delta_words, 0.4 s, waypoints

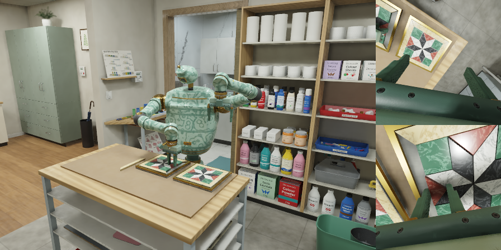R -97 630 1464, 0 100 0, -83 0 55, 32. L 177 337 1397, 0 100 0, 96 0 -28, 110. Base. Camera 1555, 0 26 97, 100 0 0

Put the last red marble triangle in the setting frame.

R right 0 tipaway 0 open 12 L right 0 tipaway 0 B500500500
